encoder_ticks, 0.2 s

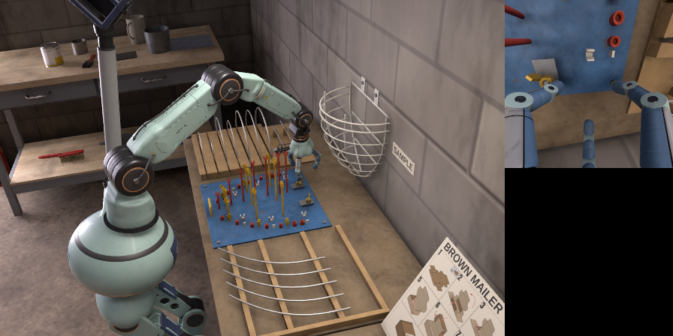R joints -20 47 75 7 42 -46, 571 251 852, 7 17 -98, 49 85 18, 81, tips 0 -50 147, 42 24 147, -42 24 146. Torso joints 268. Base. Camera 125 -1310 1871, 14 84 -53, 98 -20 -7
1821,2588,2905,2131,2530,1529,81,0,-50,147,42,24,147,-42,24,146,268,0,0,2048

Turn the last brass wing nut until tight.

1822,2586,2909,2065,2499,1574,80,0,-48,147,42,24,146,-42,24,146,268,0,0,2048
